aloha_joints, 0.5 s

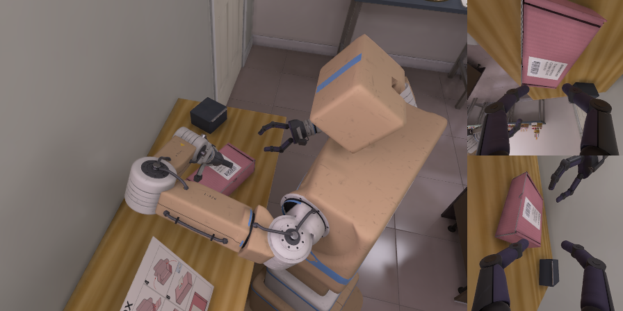R joints 51 65 -108 137 31 -21 60, 353 -135 153, 65 69 -30, 43 -1 91, 54, tips 0 -36 146, 0 35 147. L joints 109 25 -118 108 -34 4 10, 414 51 162, 15 -52 -84, 96 26 1, 55, tips 0 37 146, 0 -35 147. Torso joints 507. Base. Camera -91 583 1067, 41 -50 -77, -77 -64 1
[1.908, 0.443, -2.058, 1.884, -0.585, 0.078, 0.169, 0.44, 0.000, 0.037, 0.146, 0.000, -0.035, 0.147, 0.884, 1.139, -1.889, 2.383, 0.533, -0.367, 1.054, 0.43, 0.000, -0.036, 0.146, 0.000, 0.035, 0.147, 0.507, 0.000, 0.000, 0.000]

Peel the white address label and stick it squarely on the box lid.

[2.166, 0.539, -2.068, 1.880, -0.823, 0.416, 0.063, 0.43, 0.000, 0.036, 0.146, 0.000, -0.035, 0.147, 0.885, 1.138, -1.889, 2.382, 0.531, -0.367, 1.056, 0.43, 0.000, -0.036, 0.146, 0.000, 0.035, 0.147, 0.507, 0.000, 0.000, 0.000]
